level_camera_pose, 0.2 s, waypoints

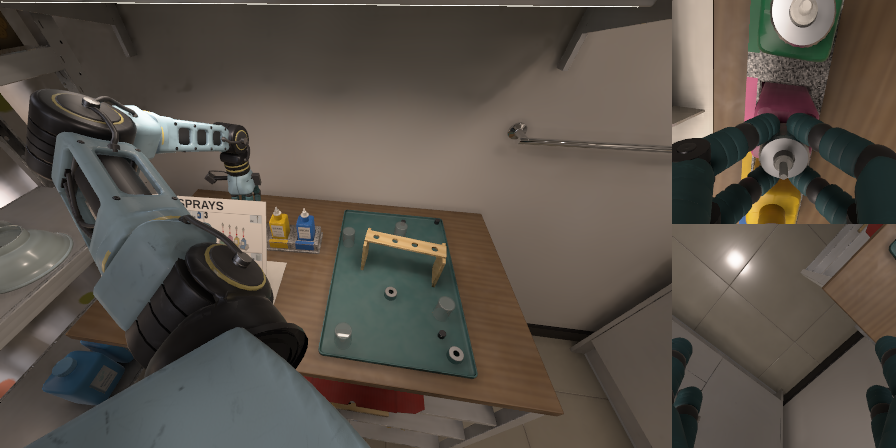R 505 253 40, 0 100 0, -58 0 82, 112, tips 19 -66 131, 19 66 131, -19 66 131, -19 -66 131. L -250 484 575, 0 100 0, -2 0 100, 3, tips 19 9 130, 19 -10 130, -19 -10 130, -19 11 130. Base. Head 55 43. Camera 607, 0 68 73, 100 0 0
R626563260500600500442500582112t500500500i500500500m500500500r500500500 L437621394500600500498500600003t500500500i500500500m500500500r500500500 B500500500 E500500

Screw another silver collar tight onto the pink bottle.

L437621394500600500552500586000t499492496i500515493m500514494r500485493
